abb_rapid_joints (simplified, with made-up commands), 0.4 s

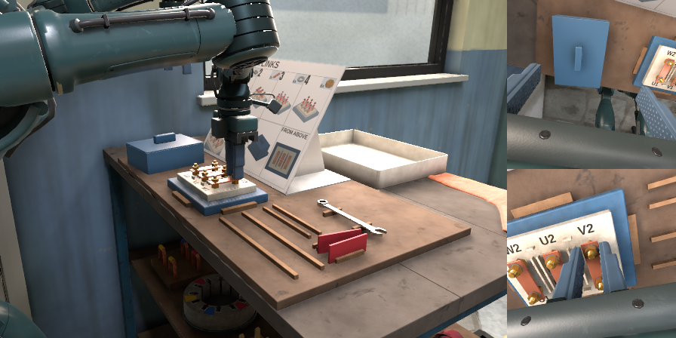R joints 98 4 -109 73 -77 76 68, 494 25 76, -1 -1 -100, -4 -100 1, 19. L joints 108 52 -89 83 -80 107 -147, 498 321 266, 0 0 -100, 0 -100 0, 110. Torso joints 385. Base. Camera 79 -711 355, 50 81 -31, 85 -53 0
T_ROB_R: MoveAbsJ [97.8,3.9,-108.6,72.6,-76.5,75.9,68.2], v10, fine, tool0;
T_ROB_R: g_MoveTo 19.3;
T_ROB_L: MoveAbsJ [108.0,51.7,-88.6,83.2,-80.5,106.6,-147.0], v10, fine, tool0;
T_ROB_L: g_MoveTo 110.0;
Set_torso [384.8];
Set_base [0.0,0.0,0.0];

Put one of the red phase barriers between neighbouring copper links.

T_ROB_R: MoveAbsJ [100.5,8.2,-107.6,76.0,-75.5,77.8,68.2], v100, fine, tool0;
T_ROB_R: g_MoveTo 12.3;
Set_base [-0.1,-0.2,0.0];
